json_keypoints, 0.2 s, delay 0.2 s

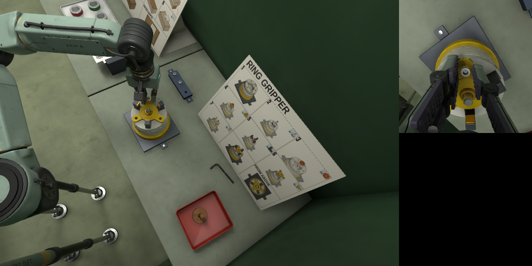R 599 177 130, 0 0 -100, 88 -48 0, 19. Base. Camera 537 -190 760, 24 27 -93, 90 -42 11
{"arm": {"points": [599.1, 176.7, 250.4, 582.5, 185.9, 130.4, 616.4, 167.3, 130.5]}, "base": [0.0, 0.0, 0.000]}

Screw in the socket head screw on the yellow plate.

{"arm": {"points": [599.4, 176.5, 250.1, 580.5, 180.3, 130.1, 618.5, 172.8, 130.1]}, "base": [-0.2, 0.1, 0.000]}
